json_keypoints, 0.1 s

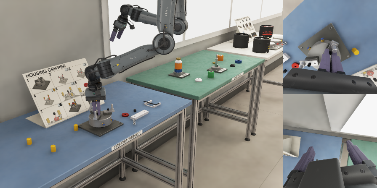R 427 -332 338, 43 -9 -90, -21 -98 0, 94. L 366 354 97, -1 1 -100, 97 26 0, 8. Base. Camera -79 1684 727, 15 -92 -36, -99 -16 -1
{"right": {"points": [376.1, -320.2, 445.8, 439.5, -275.9, 337.7, 415.0, -387.2, 337.9]}, "left": {"points": [366.2, 353.0, 217.2, 379.2, 357.5, 97.2, 351.9, 350.1, 97.3]}, "base": [0.0, 0.0, 0.000]}

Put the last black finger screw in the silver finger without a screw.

{"right": {"points": [376.1, -320.9, 446.0, 439.4, -276.6, 337.9, 415.0, -387.9, 338.1]}, "left": {"points": [366.0, 352.2, 215.2, 375.2, 354.4, 95.2, 355.4, 349.4, 95.3]}, "base": [0.1, 0.1, 0.000]}
